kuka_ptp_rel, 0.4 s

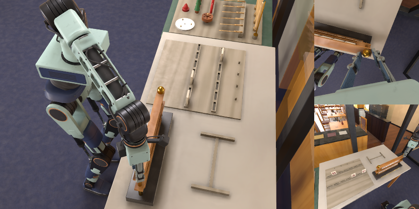R joints 68 44 27 76 -21 65 111, 398 -463 207, 0 -1 -100, 50 -87 1, 38. Torso joints 415. Base. Camera 565 -934 1145, -14 62 -77, 98 22 0

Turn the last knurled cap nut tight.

PTP_REL {A1 5.83, A2 3.12, A3 10.74, A4 -0.42, A5 -8.60, A6 2.29, A7 -42.81}
